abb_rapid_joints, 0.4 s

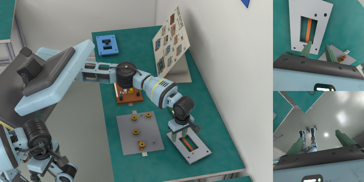R joints 29 131 36 121 142 -91 46, 328 -281 347, 0 0 -100, 0 -100 0, 110. L joints 120 17 -93 42 93 -88 -17, 688 216 72, -1 0 -100, -68 -74 1, 46. Torso joints 363. Base. Camera 785 -789 1337, -21 68 -70, 96 29 0
T_ROB_R: MoveAbsJ [28.5,131.5,36.3,121.2,141.5,-90.9,46.3], vmax, fine, tool0;
T_ROB_R: g_MoveTo 110.0;
T_ROB_L: MoveAbsJ [120.1,17.1,-93.4,42.3,92.9,-88.0,-17.4], vmax, fine, tool0;
T_ROB_L: g_MoveTo 45.8;
Set_torso [363.0];
Set_base [0.0,0.0,0.0];

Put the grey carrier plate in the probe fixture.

T_ROB_R: MoveAbsJ [28.6,131.4,36.2,121.2,141.5,-90.9,46.3], vmax, fine, tool0;
T_ROB_L: MoveAbsJ [118.6,15.1,-93.3,38.7,92.0,-86.6,-19.8], vmax, fine, tool0;
Set_base [0.0,0.1,0.0];
